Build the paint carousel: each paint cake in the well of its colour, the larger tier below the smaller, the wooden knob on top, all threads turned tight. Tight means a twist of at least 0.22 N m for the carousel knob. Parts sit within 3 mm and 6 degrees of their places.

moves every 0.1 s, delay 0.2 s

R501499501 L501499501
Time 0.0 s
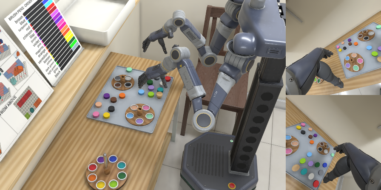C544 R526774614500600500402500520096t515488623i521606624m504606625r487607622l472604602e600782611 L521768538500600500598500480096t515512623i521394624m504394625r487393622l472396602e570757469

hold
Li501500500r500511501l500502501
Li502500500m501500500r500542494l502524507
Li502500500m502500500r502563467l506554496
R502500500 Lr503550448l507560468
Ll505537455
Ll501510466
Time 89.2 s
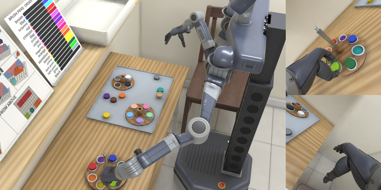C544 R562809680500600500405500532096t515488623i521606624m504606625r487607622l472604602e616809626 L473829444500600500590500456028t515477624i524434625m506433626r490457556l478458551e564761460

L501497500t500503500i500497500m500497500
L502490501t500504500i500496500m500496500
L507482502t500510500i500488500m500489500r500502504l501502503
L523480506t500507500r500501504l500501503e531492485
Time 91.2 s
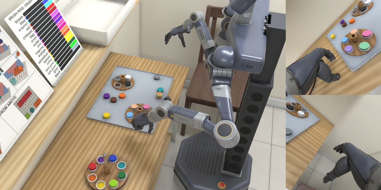C544 R562810680500600500405500532096t515488623i521606624m504606625r487607622l472604602e616809626 L510821517500600500589500455052t515487624i523420626m507420626r490460566l479461560e591756452

L516499553
L516499553
L516500553
L516500553e470537538
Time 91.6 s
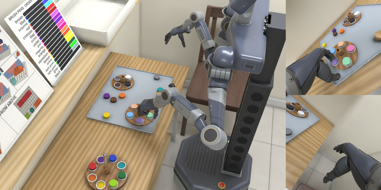C544 R562809680500600500405500532096t515488623i521606624m504606625r487607622l472604602e616809626 L517821541500600500590500456052t515487624i523420626m507420626r490460566l479461560e581771459

L515499553e471535544
L515499553
L516500553
L516500553
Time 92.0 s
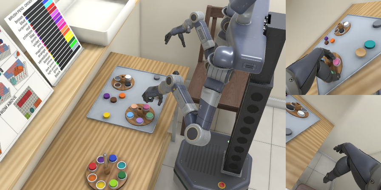C544 R562809680500600500405500532096t515488623i521606624m504606625r487607622l472604602e616809626 L524821564500600500590500456052t515487624i523420626m507420626r490460566l479461560e568787475

L516501553e479516554
L517504552e480510551
L516508548e484505546
L512511534
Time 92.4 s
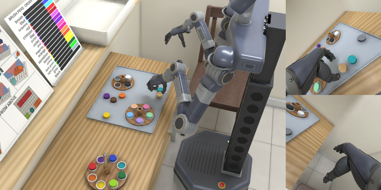C544 R562810680500600500405500532096t515488623i521606624m504606625r487607622l472604602e616809626 L531821588500600500590500456052t515487624i523420626m507420626r490460566l479461560e559797499

L507512519
L503509507
L501505501
L501502500
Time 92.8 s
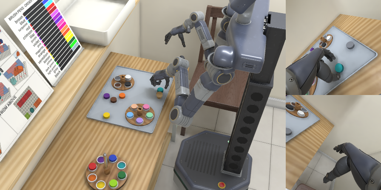C544 R562810681500600500405500532096t515488623i521606624m504606625r487607622l472604602e616809626 L535826601500600500590500456052t515487624i523420626m507420626r490460566l479461560e555798513

hold
L501500499
hold
hold
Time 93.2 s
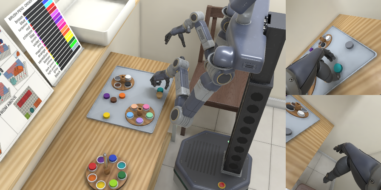C544 R562810681500600500405500532096t515488623i521606624m504606625r487607622l472604602e616809626 L535828601500600500590500456052t515487624i523420626m507420626r490460566l479461560e556799513

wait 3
L500500499
hold
hold
L501500499
hold
L501503499t500491500i500509500m500509500
L502511499t500488500i500512500m500513500
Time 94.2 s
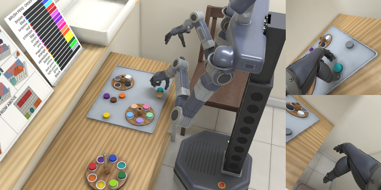C544 R562810680500600500405500532096t515488623i521606624m504606625r487607622l472604602e616809626 L535828600500600500590500456052t515487624i523420626m507420626r490460566l479461560e556799513

L502513499t500488500i500512500m500512500
L501510499t500496500i500506500
L501506499t500496500m500501500
L501503499t500497499i500502499m500503499
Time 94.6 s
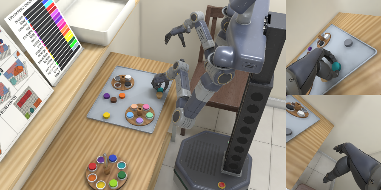C544 R562810680500600500405500532096t515488623i521606624m504606625r487607622l472604602e616809626 L535832600500600501590501456029t515476625i523432626m507432626r490460566l479461560e558800511

Lt501491498i500504499m500506498r500500498l501499498
Lt501489497i499506498m500507497r500500497
L501496499i499505499l501500497
L500487498500499500500t500490498r500500497l500500497
L497477490500495500500t500492499i500503500m499504499r500500497e493496502
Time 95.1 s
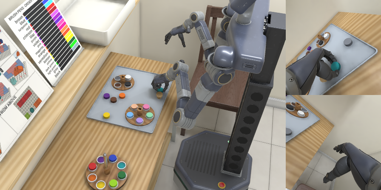C544 R562810680500600500405500532096t515488623i521606624m504606625r487607622l472604602e616809626 L535833600500600500590500456028t515475624i524433625m507432626r490460564l479460558e558800511

L492469478500490500500t500492498i500504499r500500497l500500498e494496497
L488470466500486500500r500500497l500499498e501498490
L484480456500485500500i499503499l500499498e510500481
L482490450500485500500i499503499m500505498r500499498l500499498e517501474
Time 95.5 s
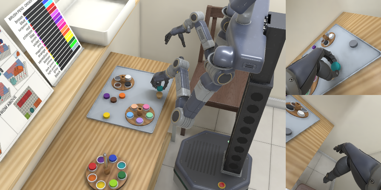C544 R562810681500600500405500532096t515488623i521606624m504606625r487607622l472604602e616809626 L534824596500600500593500463028t515476624i524433626m506433626r491460561l479460555e557799511

L482496448499485500500t501489498i499505499m500506498r499499498l500499498e521501472
L482499449499485500500t501488498i499506499m500507498e521499473
L482500450500485500500t501487497r500499499l500499498e520497474
L481500449500484500500t501489498r500499499e520496475
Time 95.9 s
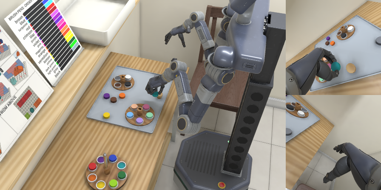C544 R562810680500600500405500532096t515488623i521606624m504606625r487607622l472604602e616809626 L525818575500600500599500485028t515476624i524433625m506433625r490459558l478459552e563800500

L481500448499484500500t501492498i500504499m500505498r500499499e519495478
L482500449499485500500t500493499r500498499e518495481
L482499449500485500500i500503499m501504499r500499500l500500501e516495483
L481499449500485500500e514495486
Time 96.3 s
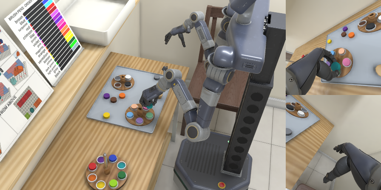C544 R562810680500600500405500532096t515488623i521606624m504606625r487607622l472604602e616809626 L516818552500600500600500509027t515476624i524433626m506433626r490458556l478458551e573798488

L481499449499485500500r500500501l501501501e512495489
L482500449499485500500l501501501e510495491
L482500449500485500500t501493499r500500501e507496492
L482499450500485500500t501494499l500500501e503496493
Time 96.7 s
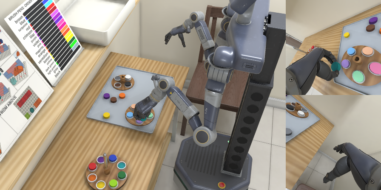C544 R562809680500600500405500532096t515488623i521606624m504606625r487607622l472604602e616809626 L506818527500600500594500535028t515476625i524433625m507433626r490457557l478459552e581795481

L482499450499484500500i499502500r500501501e499494493
L482499450499484501500m499503499l500500501e497493493
L481499450500485501500e495493492
L482500450500485500500r500500501e492492492
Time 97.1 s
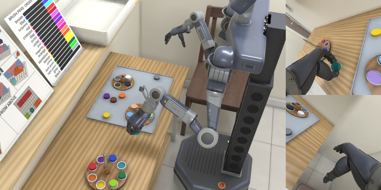C544 R562809680500600500405500532096t515488623i521606624m504606625r487607622l472604602e616809626 L498819507501600500585499553028t515476625i524433625m507433626r490458558l478459553e581793478

L482500450499485500500t500495499e489491492
L482503451499485501500t500494499e489491493
L483508453500485501500e488492495
L487512462500488500500t500493499i500503499m500504499e490494498
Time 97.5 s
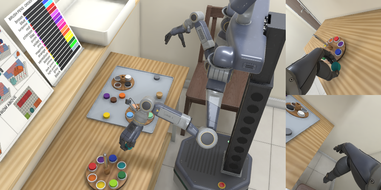C544 R562810680500600500405500532096t515488623i521606624m504606625r487607622l472604602e616809626 L488819482501600500568499574028t515476625i523433626m506433626r490458559l478459553e577789474

L493514478499493500500e495499501
L498513491499497501500r499500499e499502503
L500508499t500495499m501503499
L501503501t500496499i499502500r500500501
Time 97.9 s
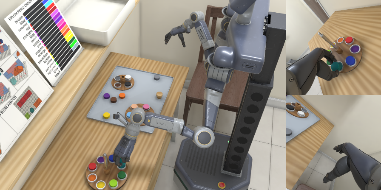C544 R562809680500600500405500532096t515488623i521606624m504606625r487607622l472604602e616809626 L483824469501600501556499583028t515476625i524433625m506433626r490458559l478459553e574787474

Ll501501501
Lt500495499
Lt500494499
hold
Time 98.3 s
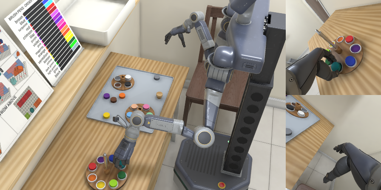C544 R562809680500600500405500532096t515488623i521606624m504606625r487607622l472604602e616809626 L483827468500600500556500583029t515477625i523433626m507433626r490458559l478459554e574788474

hold
hold
L501498501
hold
L501499501
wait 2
L500499499
L498500498
L498501499
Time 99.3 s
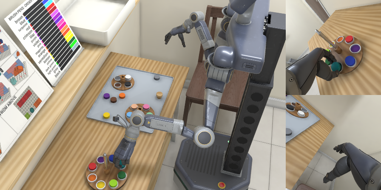C544 R562809680500600500405500532096t515488623i521606624m504606625r487607622l472604602e616809626 L483827468500600500556500583029t515477625i523433626m507433626r490458560l479460554e574788474

L500502500
L501503501
L501505501
hold
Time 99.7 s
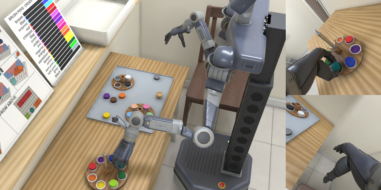C544 R562809680500600500405500532096t515488623i521606624m504606625r487607622l472604602e616809626 L482828468500600500556500583029t515477625i523433626m507433626r490458560l479460554e574788475

hold
hold
L502500500t500497500i500501500m500501500
L501501500t500499500i500501500m500501500
L501501500t500502500i500498500m500499500
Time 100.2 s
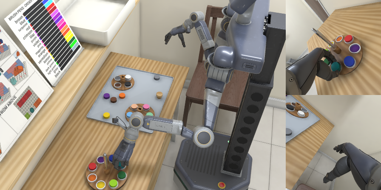C544 R562809680500600500405500532096t515488623i521606624m504606625r487607622l472604602e616809626 L482829468500600500556500583029t515477625i523433626m507433626r490458560l479460554e574789475

L501499501t500503500i500497500m500497500
L502492503t500504500i500496500m500496500
L503485507t500507500i500491500m500491500r500501502l500500501
L506481521500502500500t500508499i500489499m500489499r500500502l500500502
